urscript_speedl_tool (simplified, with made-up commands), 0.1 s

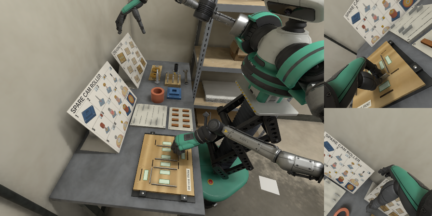R -141 224 785, 3 100 -1, -100 3 1, 96, tips 15 -12 123, 21 106 124, 4 106 125, -13 107 122, -28 104 102. L 98 612 371, -11 99 -8, 99 10 -8, 0, tips 15 -40 124, 23 -52 125, 7 -53 125, -10 -43 56, -22 -42 50. Base. Camera 657, 2 68 73, 100 -3 0

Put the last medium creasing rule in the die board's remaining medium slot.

right: speedl(in_tool([0.000, 0.000, 0.000, 0.00, 0.00, 0.00]), a=5)
right: rq_move(0)
right: set_thumb([0.000, 0.000, 0.000])
right: set_index([0.000, 0.000, 0.000])
right: set_middle([0.000, 0.000, 0.000])
right: set_ring([0.000, 0.000, 0.000])
right: set_little([0.000, 0.000, 0.000])
left: speedl(in_tool([0.000, 0.003, 0.014, -0.08, 0.04, 0.00]), a=5)
left: rq_move(255)
left: set_thumb([0.000, 0.000, 0.000])
left: set_index([0.000, 0.000, 0.000])
left: set_middle([0.000, 0.000, 0.000])
left: set_ring([0.000, 0.000, 0.000])
left: set_little([0.000, 0.000, 0.000])
set_base([0.000, 0.000, 0.00])
